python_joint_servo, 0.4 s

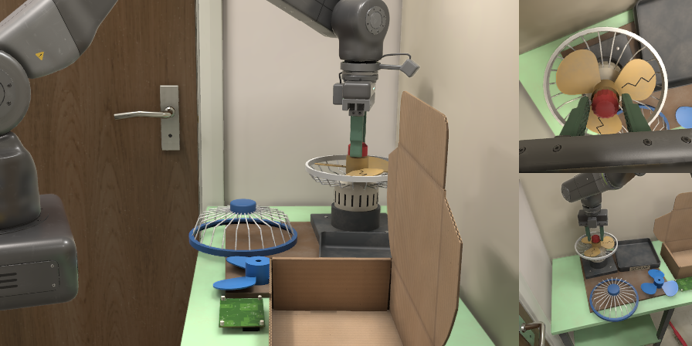R joints -15 55 60 0 64 48, 686 100 173, 0 0 -100, -55 -84 0, 43. Torso joints 466. Camera 104 -1015 416, 33 92 -23, 94 -33 0
arm.servo_j([-0.261, 0.961, 1.052, 0.002, 1.123, 0.838])
arm.gripper.move(0.043)
torso.move(0.466)

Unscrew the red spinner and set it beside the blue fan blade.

arm.servo_j([-0.263, 0.962, 1.050, -0.002, 1.128, 1.730])
